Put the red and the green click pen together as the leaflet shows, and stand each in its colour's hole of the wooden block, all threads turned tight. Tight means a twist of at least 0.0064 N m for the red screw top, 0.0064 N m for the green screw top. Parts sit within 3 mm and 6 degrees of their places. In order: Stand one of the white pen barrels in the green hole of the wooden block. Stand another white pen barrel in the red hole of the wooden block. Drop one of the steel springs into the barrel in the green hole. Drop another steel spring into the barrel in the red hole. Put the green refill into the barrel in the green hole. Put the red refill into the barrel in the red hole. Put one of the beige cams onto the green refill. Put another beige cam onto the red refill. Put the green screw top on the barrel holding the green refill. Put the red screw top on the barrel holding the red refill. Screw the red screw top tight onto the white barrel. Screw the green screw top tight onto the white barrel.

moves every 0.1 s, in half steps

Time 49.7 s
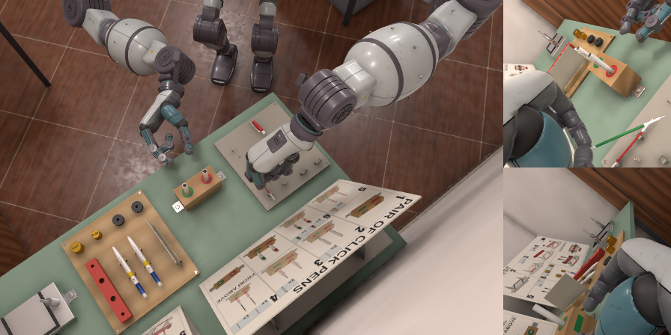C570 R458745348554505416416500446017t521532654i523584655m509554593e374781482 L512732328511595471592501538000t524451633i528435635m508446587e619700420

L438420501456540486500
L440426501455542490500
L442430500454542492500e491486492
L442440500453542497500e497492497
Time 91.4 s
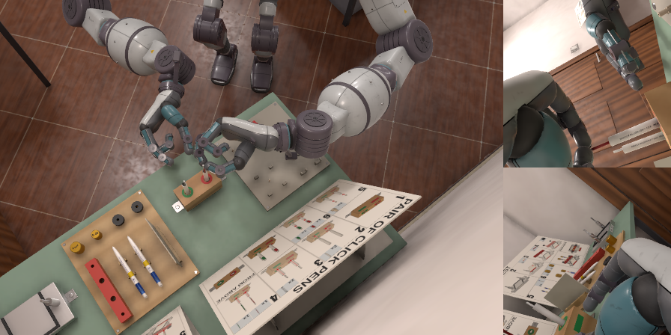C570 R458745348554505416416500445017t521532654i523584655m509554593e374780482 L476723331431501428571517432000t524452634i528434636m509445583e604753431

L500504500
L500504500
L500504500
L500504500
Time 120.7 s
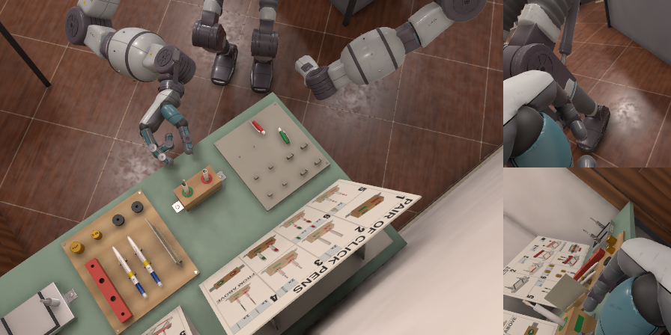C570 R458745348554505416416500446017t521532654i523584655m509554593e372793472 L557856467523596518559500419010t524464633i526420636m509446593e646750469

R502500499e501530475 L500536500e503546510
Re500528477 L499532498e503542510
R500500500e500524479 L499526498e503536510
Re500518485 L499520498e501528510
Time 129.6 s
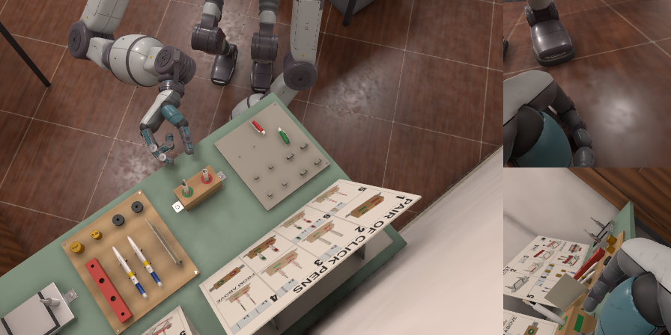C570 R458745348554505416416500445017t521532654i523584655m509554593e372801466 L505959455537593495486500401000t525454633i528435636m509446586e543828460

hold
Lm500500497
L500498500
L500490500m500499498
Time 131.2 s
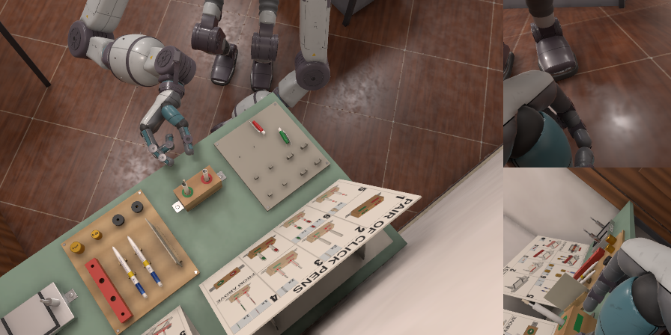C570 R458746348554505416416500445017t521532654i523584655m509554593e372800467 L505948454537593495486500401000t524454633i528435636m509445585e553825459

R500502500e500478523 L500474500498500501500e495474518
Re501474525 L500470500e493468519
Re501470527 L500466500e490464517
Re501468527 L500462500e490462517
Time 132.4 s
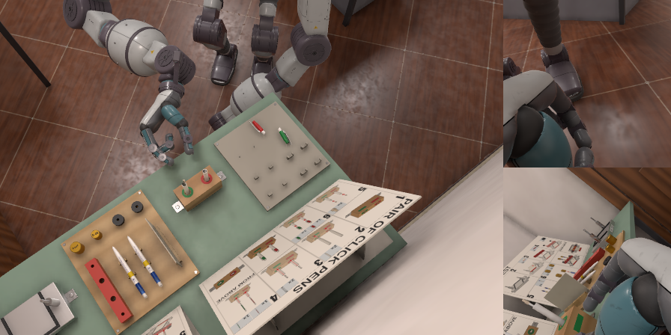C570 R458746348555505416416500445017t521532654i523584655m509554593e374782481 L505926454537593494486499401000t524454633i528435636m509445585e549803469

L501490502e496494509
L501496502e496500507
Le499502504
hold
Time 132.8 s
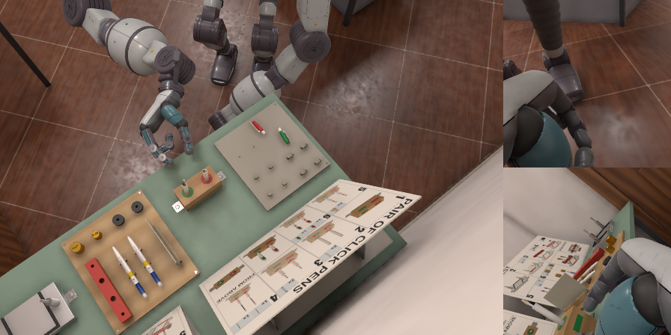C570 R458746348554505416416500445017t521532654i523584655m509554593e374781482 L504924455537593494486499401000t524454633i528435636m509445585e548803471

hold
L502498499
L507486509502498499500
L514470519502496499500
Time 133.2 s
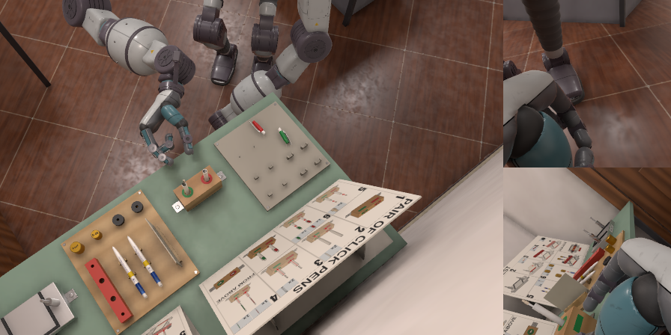C570 R458746348554505416416500445017t521532654i523584655m509554593e374781482 L505923456537593495486500401000t524454633i528435636m509445585e550803472

L521448531500492500500
L532432541500488500500
L537422543502486499500
L541420542502484499500t501497498i501503498
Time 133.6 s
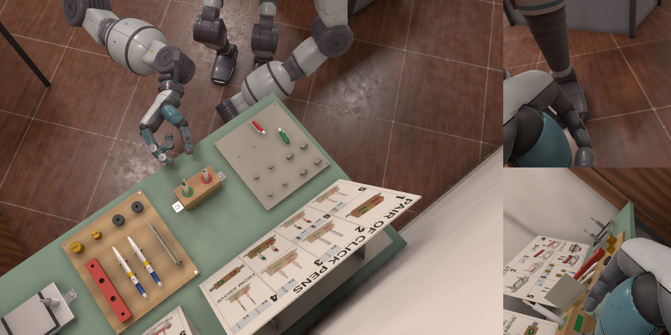C570 R458746348555505416416500445017t521532654i523584655m509554593e374781482 L511909464537593497494499400000t524454633i528435636m509445585e569802477

L545418535502482499500m500500499
L549416527502480499500t501496498m500500498
L552416521502478501500m500500497
L554416516502478501500
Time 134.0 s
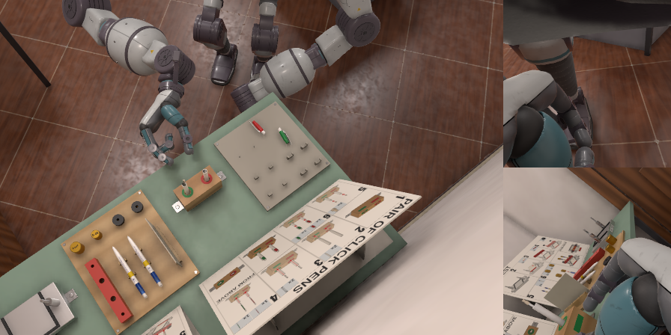C570 R458746348555505416416500445017t521532654i523584655m509554593e373781482 L521891470536593503508500400000t525454633i528435635m509445583e589796484

L556416507502476501500
L558418500501474502500
L562418497501472502500
L562418497501472504500
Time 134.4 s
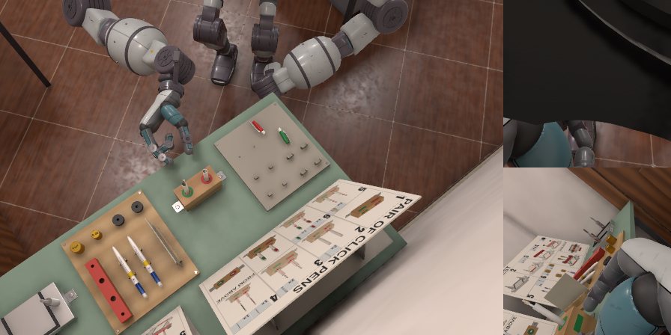C570 R458746348555505416416500445017t521532654i523584655m509554593e373781482 L533873471533594509527499404000t525454633i528435635m509445582e608787490

L561418495501474504500
L561418495501474504500
L561416495501472502500
L561418495499472502500
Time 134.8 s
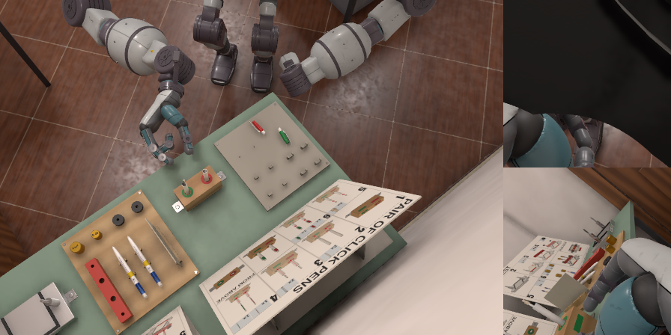C570 R458746348555505416416500445017t521532654i523584655m509554593e374781482 L546854470528595514546500411000t525454633i528435635m509445582e627772495

L557422496499474504500
L553428497499476504500
L541444497501482502500
L528462496501488502500
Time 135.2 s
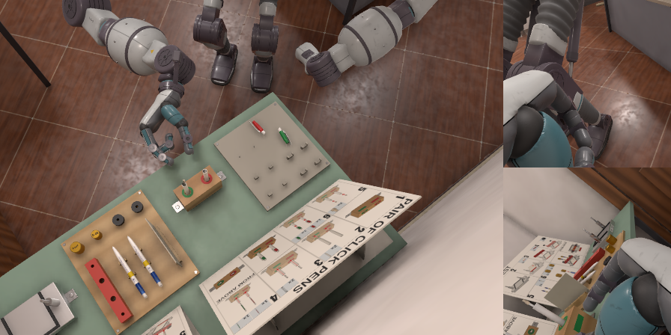C570 R458745348555505416416500445017t521532654i523584655m509554593e374781482 L557839470523596517560500420000t525454633i528435635m509445582e641754498

L514482498
Li500503499m500499499
Lt501498499i500502499m500500501
Lm500500502
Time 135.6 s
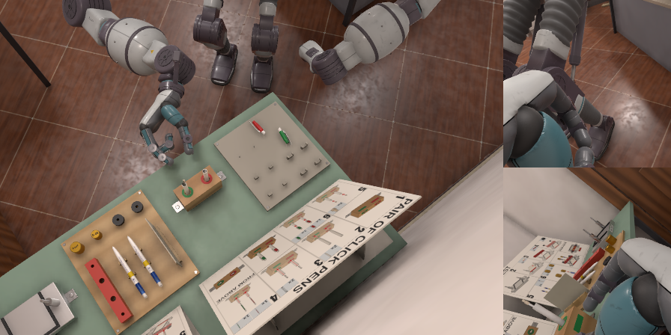C570 R458746348554505416416500445017t521532654i523584655m509554593e374781482 L558837470522596518562500421000t525454633i528435636m509445581e644751498

Lm500501503
L499498498
L501498496
L500496492500498500500
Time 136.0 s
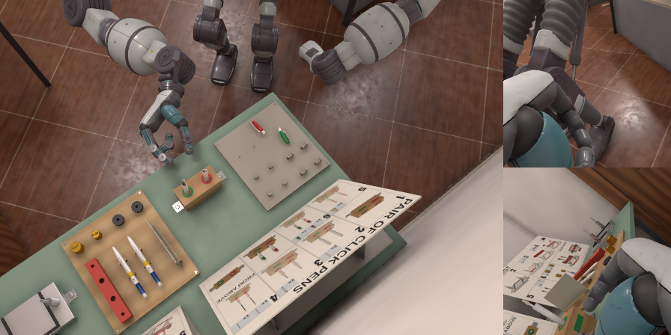C570 R458745348554505416416500445017t521532654i523584655m509554593e374781482 L558837469522596518562500421000t525454633i528435636m509446584e644751497

L500492485
L501488481498498501500
L500486477e505488482
L501482473499498502500e505484476
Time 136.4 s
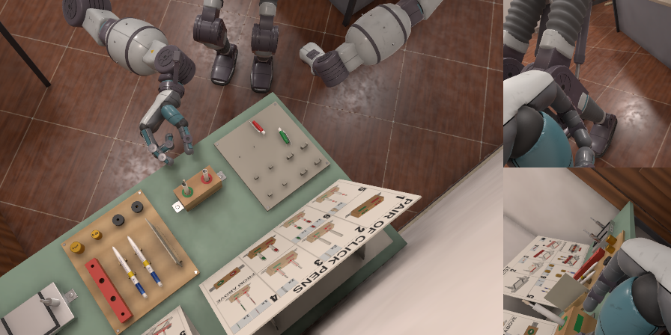C570 R458745348554505416416500445017t521532654i523584655m509554593e374781482 L558834465521596517563500422000t525454633i528435636m509446584e644750495

L501478466499498502500e507482475
L500476465499498502500e505482474
L499472461499496502500e506478471
L500468456497496503500e508474471
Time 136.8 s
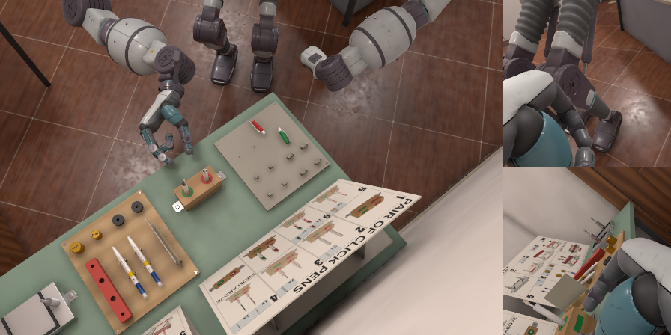C570 R458745348554505416416500446017t521532654i523584655m509554593e374781482 L558829458519597516565500424000t525454633i528435636m509446584e645745489

L501464454497496503500e510470470
L503460453497496503500e510468468
L505456451497494503500e510464470
L502450449497492505500e510460470
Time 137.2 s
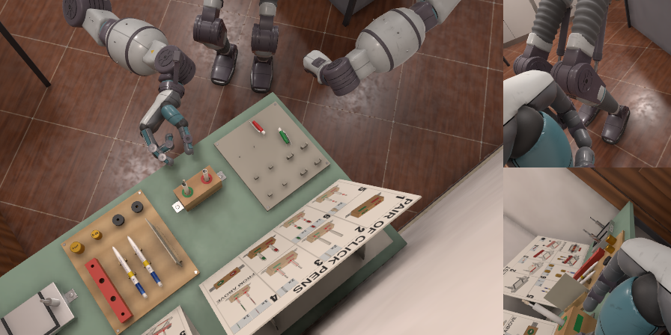C570 R458746348554505416416500446017t521532654i523584655m509554593e374781482 L558821449517598514567500425000t525454633i528435636m509446584e647739482

L504446449497492505500e510456470
L505444451497492505500e511452472
L505442451497492503500e512450476
L507438450495490504500e511450480
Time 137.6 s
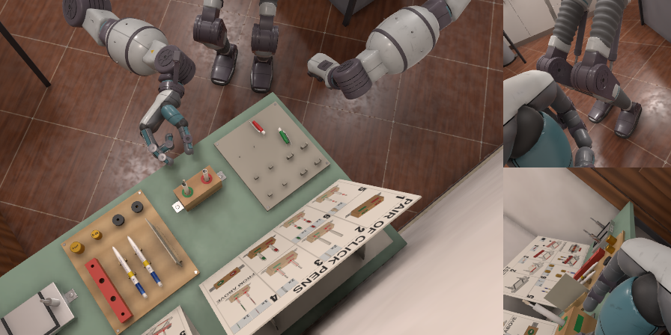C570 R458745348554505416416500446017t521532654i523584655m509554593e374781482 L559807436513598513572500430000t525454633i528435636m509446584e649728476

L507434452495490506500e512448484
L508432456495490506500e513442488
L507432459495488504500e512444492
L507430460495488504500t500497498m500500501e511446495
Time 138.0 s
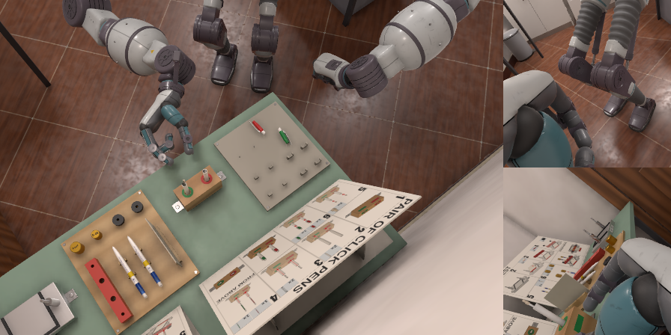C570 R458745348554505416416500446017t521532654i523584655m509554593e374781482 L560793426509599510577499436000t525454633i528435636m509446584e652716474

L508430464497488505500e510448497
L509428466497488505500t500496498i500503499m500499499e511448503
L508430471495486504500m500499498e511450509
L509430473495486504500m500499497e509452510
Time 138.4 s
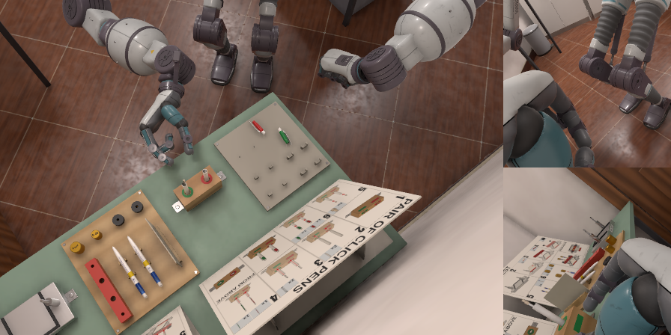C570 R458746348554505416416500445017t521532654i523584655m509554593e374781482 L562777418505600507583500444000t525454633i528435636m509445584e654705474

L508430477495488504500e507456510
L507432479495488504500e508460514
L508434483497486503500e506464515
L509436487497486503500e507466519
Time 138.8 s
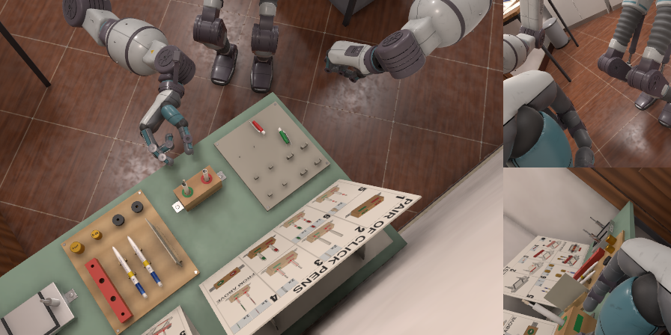C570 R458746348554505416416500445017t521532654i523584655m509554593e374781482 L563763414503600504587500451000t525454633i528435636m509445582e656696477

L509438489496488501500e508470521
L508442491496488501500
L506444492497490503500t500497499i500502499
L507448494497490503500m500501501
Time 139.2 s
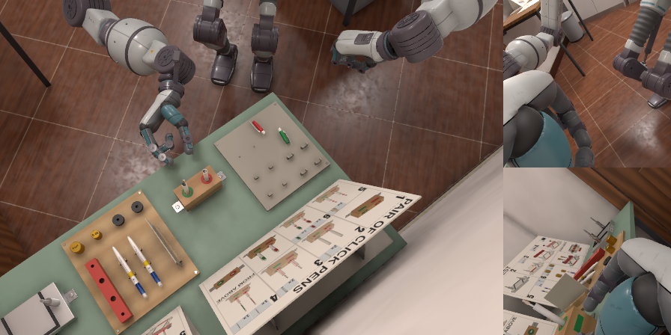C570 R458745348554505416416500445017t521532654i523584655m509554593e374781482 L565748412501600501592500461000t525454633i528435636m509445582e658690481

L505450494496490501500m500501502
L505454496496490501500m500501503
L506456498496490501500
Re502500499 L504458501496492501500e503492518
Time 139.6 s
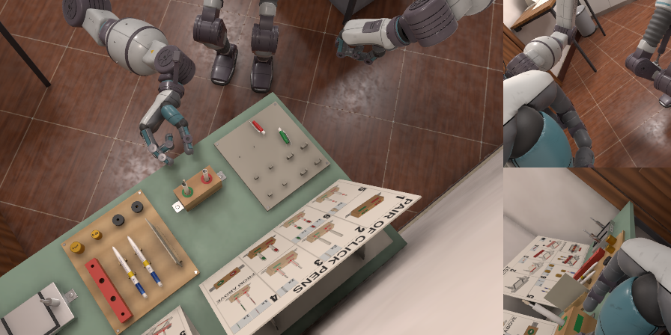C570 R458746348555505416416500445017t521532654i523584655m509554593e374781482 L566738411500600498595499468000t524454633i528435636m509446584e658686486

L504464501496494501500e502498514
L504464501498492501500e503498512
L504468501498494501500
L502474501499496502500
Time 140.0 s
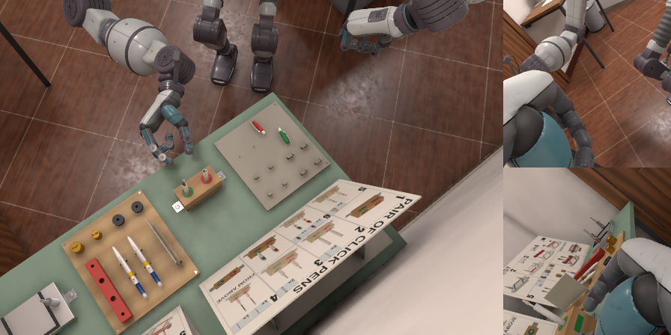C570 R458745348554505416416500445017t521532654i523584655m509554593e374781482 L567730411500600496596499473000t524454633i528435636m509446585e659685488

L502480501499496502500
L502486501
L501488502500498500500
L500492500
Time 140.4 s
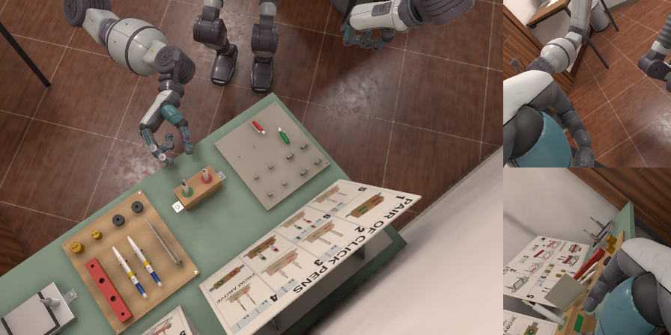C570 R458746348554505416416500445017t521532654i523584655m509554593e374781482 L567727411499600495597500475000t524454633i528435636m509446585e659684490

hold
hold
hold
L487502489492494502500
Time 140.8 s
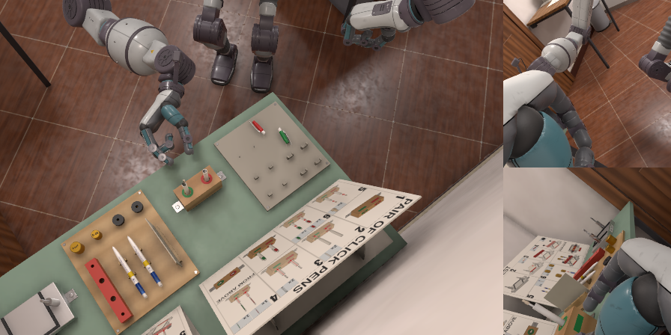C570 R458746348554505416416500445017t521532654i523584655m509554593e374781482 L567726411499600495597500475000t524454633i528435636m509446585e659684490

L469508478485490504500
L446514465477484507500
L429518454469478507500
L418522447462474507500
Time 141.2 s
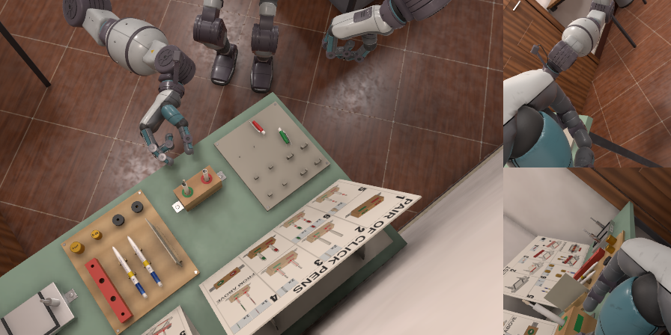C570 R458745348554505416416500446017t521532654i523584655m509554593e374781482 L555730401497597476599500489000t524454633i528435636m509446585e659685488

L416522445460474507500
L419520448460476507500t501496498i501503498m500499499
L424518451462478505500m500499498
L427518456464480504500m500499497
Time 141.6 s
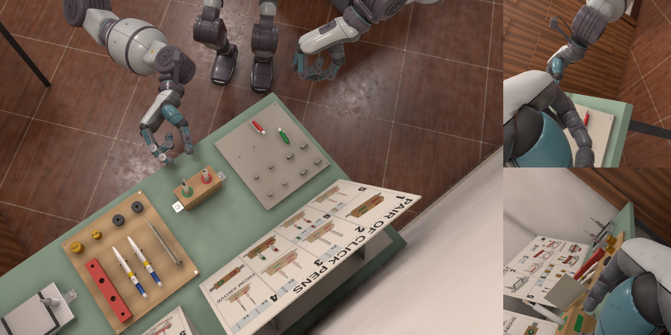C570 R458745348554505416416500446017t521532654i523584655m509554593e374781482 L538734389501587451600502507000t525454633i528435636m509445583e657691478

L430518458465480502500e477536434
L430518458467480501500m500500498
L427516456466480499500
L427520454466478497500
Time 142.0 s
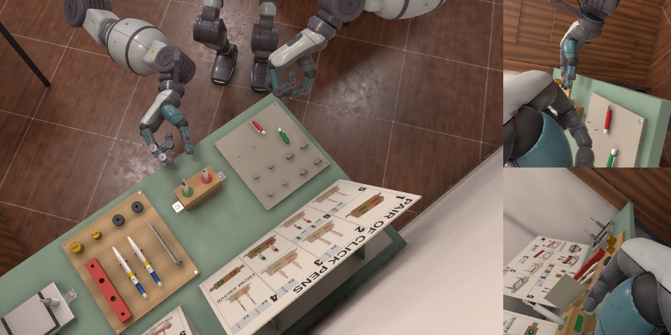C570 R458745348554505416416500446017t521532654i523584655m509554593e374781482 L523737379511574434598505521000t525454633i528435636m509445581e650701462

L423520449463476496500
L418522447463476494500
L416522447462476492500
L419522448464474490500e384600400
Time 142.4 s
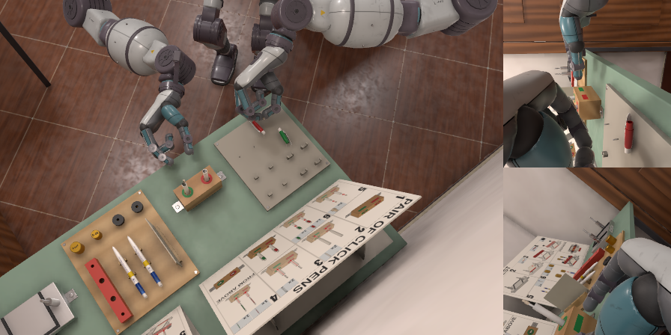C570 R458746348554505416416500446017t521532654i523584655m509554593e374781482 L507741366527554421593508536000t525454633i528435636m509445581e631722438

L424526453468476490500
L430530458470478490500
L451538473477484492500
L476540488
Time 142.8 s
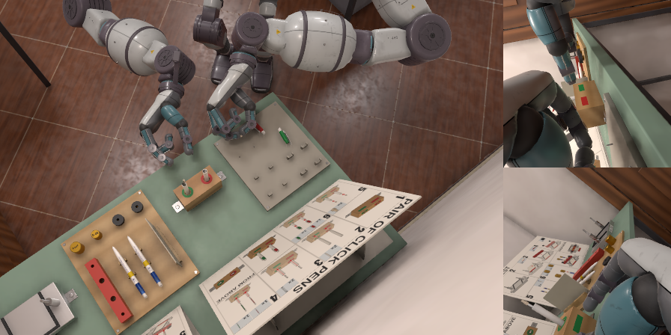C570 R458746348554505416416500446017t521532654i523584655m509554593e374781482 L495748358541538417587510548000t525454633i528435636m509445581e609739425

L493528498495498497500
Li500502499
Lt500497498m500500502
L498502499m500500503
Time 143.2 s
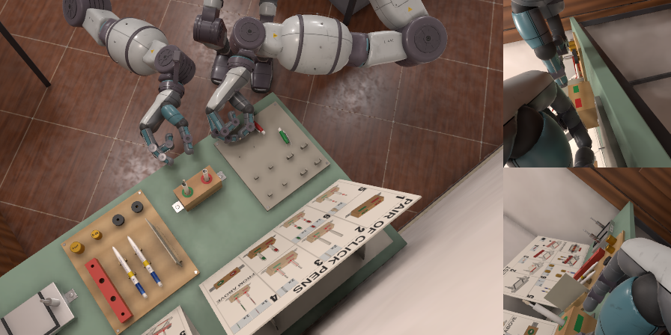C570 R458745348554505416416500446017t521532654i523584655m509554593e374781482 L495750358541537417587510548000t525454633i528435636m509445582e608742425

hold
L500498500507502502500m500500502
L500496500517502508500
L499494498531502514500e510472491
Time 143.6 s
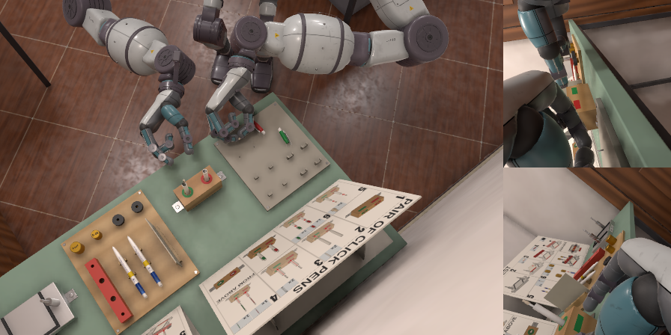C570 R458745348554505416416500445017t521532654i523584655m509554593e374781482 L494750358540543419588509547000t525454633i528435636m509445584e608741425

L501492498545504520500
L501490498553504524500
L499490498557504525500
L499494496559504525500
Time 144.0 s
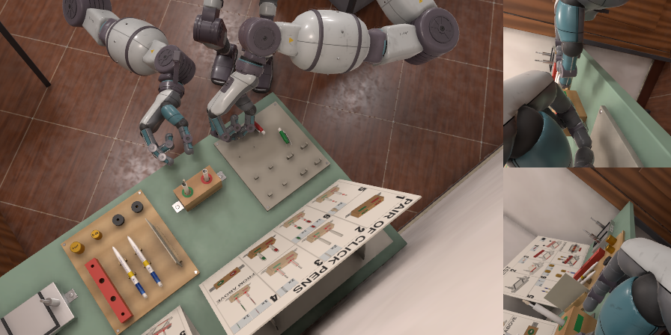C570 R458745348554505416416500445017t521532654i523584655m509554593e374781482 L494750359526578443588505548000t524454633i528435636m509445584e611733423

L498496494557504525500i500503499e511472495
L498502494557502525500t501496498m500500499
L500506494560502527500m500500498
L498512494555502524500i501503498m500500497
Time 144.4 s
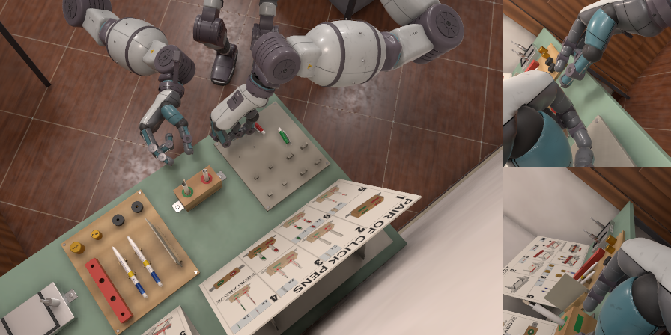C570 R458745348554505416416500445017t521532654i523584655m509554593e374781482 L493752359509598481588501547000t525454633i528435636m509445583e612729422

L499516496545500520500
L498520499531500514500
L499522498515500508500
L500516500t500496498i500503499
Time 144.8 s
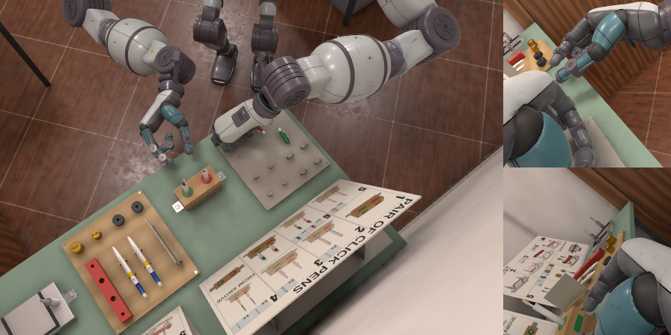C570 R458746348554505416416500445017t521532654i523584655m509554593e374781482 L492756360501600500588500547000t525454633i528435636m509445581e611732422

Lt500497498i500502499
L500502500t500497499m500500502
Lm500500503
hold
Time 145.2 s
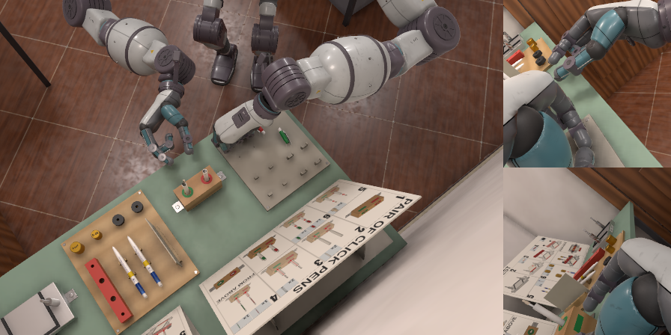C570 R458745348554505416416500445017t521532654i523584655m509554593e374781482 L492757360500600500588500547000t525454633i528435636m509445584e611732423

L500502500
L500504500
L500504500
hold
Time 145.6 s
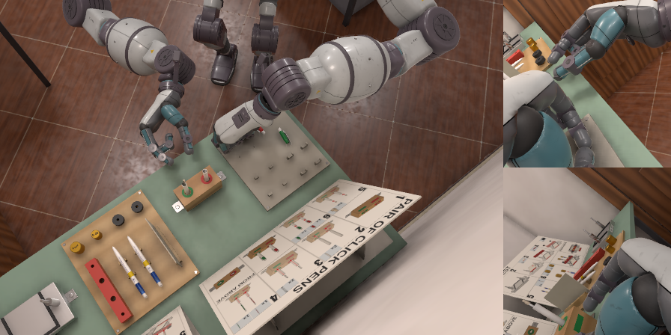C570 R458745348554505416416500445017t521532654i523584655m509554593e374781482 L492757360500600499588500547000t525454633i528435636m509445584e611733423

hold
Lt500498499i500501499
Lt500499500i500501500
Lt500501500i500499500
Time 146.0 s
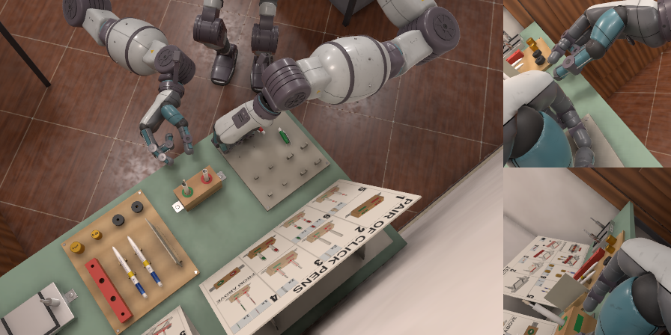C570 R458745348554505416416500445017t521532654i523584655m509554593e374781482 L492757360500600500588500547000t524454633i528435635m509445584e611733423

hold
Lt500502500i500498500
Lt500502500
Lt500504500i499495501
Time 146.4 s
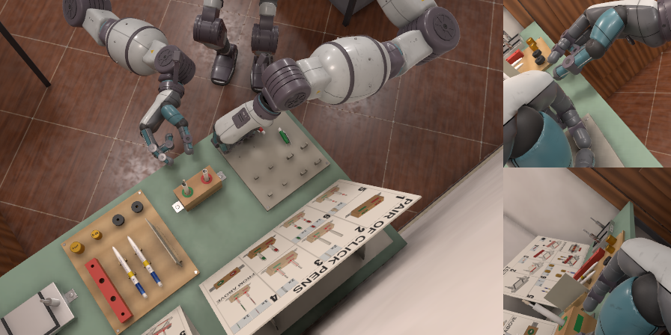C570 R458745348554505416416500445017t521532654i523584655m509554593e374781482 L492757360500600500588500547000t524456633i528434635m509445584e611733423

Lt500507500i498488501m500500503
Li498485500m500501506
Lt500503500i498487500m500501506
Li499491500m500500505
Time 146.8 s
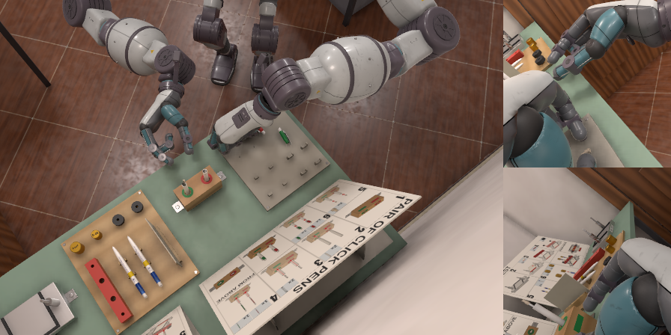C570 R458745348554505416416500445017t521532654i523584655m509554593e374781482 L492757360500600500588500547008t524462633i526420635m509446590e611733423

Lt500499500
Li500498501
L503500495t500499500i500501501m499500501
L504500493i500502501
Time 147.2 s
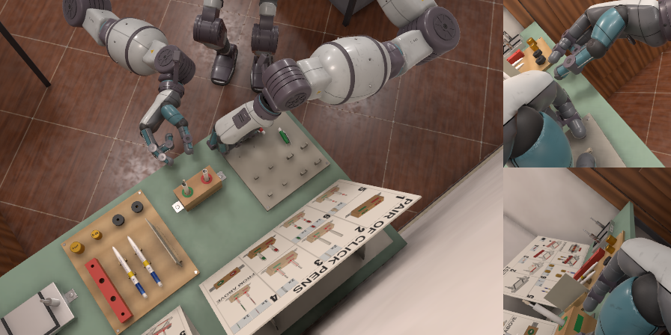C570 R458745348554505416416500445017t521532654i523584655m509554593e374781482 L492757359500600499588500547009t524461633i526418635m508446592e611733423

L504500491i500503501m500500501
L504502493i500503500
L503502495i500503500
Li500503500
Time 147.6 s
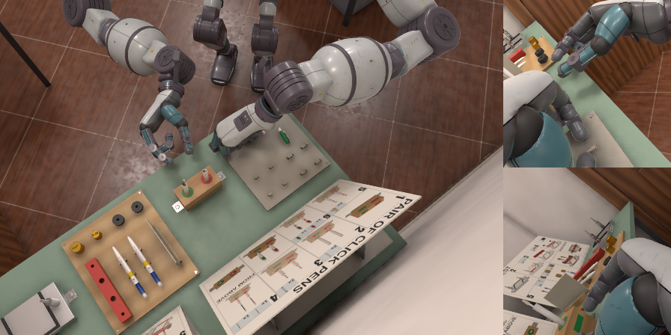C570 R458745348554505416416500445017t521532654i523584655m509554593e374781482 L493757358500600500588500547006t524460633i526422635m509445593e611732423

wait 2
L501500502i500501501
L499500502
L499500502i500501500
L499502502
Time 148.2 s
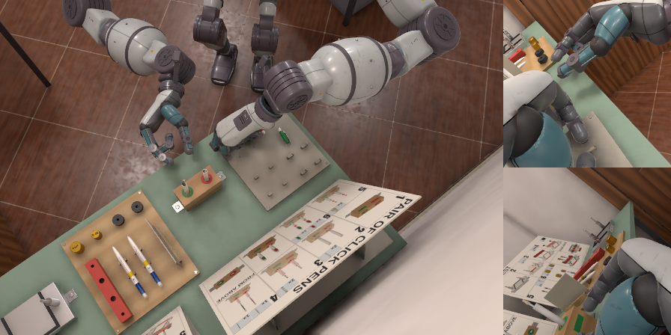C570 R458745348554505416416500445017t521532654i523584655m509554593e374781482 L493757358500600499588500547005t524460633i526424636m509445593e611732423

hold
hold
Li500499500
L500502500
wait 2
Li499499501
hold
Li499498501
hold
L500502500
Lt500498500i500501501
Lt500495500i501504501
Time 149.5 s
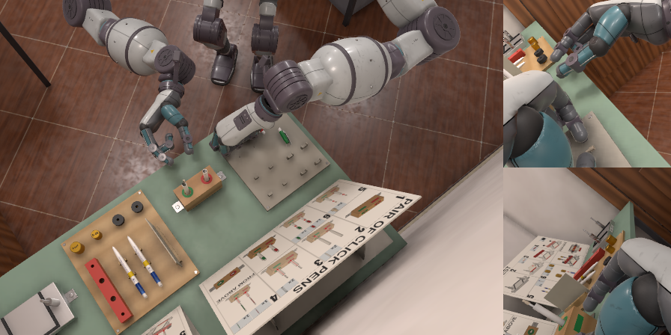C570 R458745348554505416416500445017t521532654i523584655m509554593e374781482 L493757359500600499588500547005t524460633i526424635m509445593e611733423

Li501505500
Lt500496500i501505500
Lt500497500i500505500
Lt500497500i500504500
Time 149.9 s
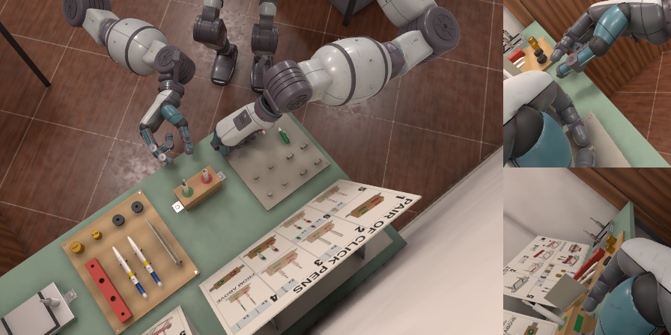C570 R458745348554505416416500445017t521532654i523584655m509554593e374781482 L493757358500600500588500547000t524455633i527430635m509445593e611733423

Lt500497500i500504501
Lt500496500i501504501
Lt500496500i500503501
Lt500500499i500501500
